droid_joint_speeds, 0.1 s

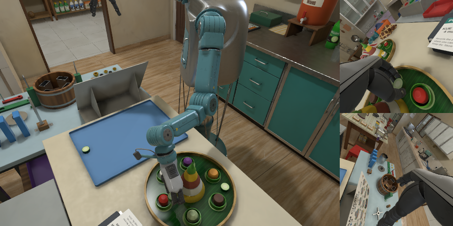R joints 106 2 -66 80 60 -106 69, 504 35 479, 0 0 -100, 100 0 0, 96, tips 15 -12 123, 21 106 124, 4 106 125. L joints 8 33 48 77 -15 -89 64, 225 738 87, 0 0 -100, 45 -89 0, 27, tips 15 -26 124, 21 -68 125, 4 -68 125. Torso joints 376. Base. Camera 240 1146 813, -2 -76 -65, -100 3 0

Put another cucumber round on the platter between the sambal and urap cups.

[0.00, 0.00, 0.00, 0.01, 0.00, 0.00, 0.00, 0.00, 0.000, 0.000, 0.000, 0.000, 0.000, 0.000, 0.000, 0.000, 0.000, 0.53, 0.37, -0.15, -1.23, -0.24, 0.44, 0.48, 0.88, 0.000, 0.000, 0.000, 0.000, 0.000, 0.000, 0.000, 0.000, 0.000, 0.000, 0.000, 0.000, 0.00]
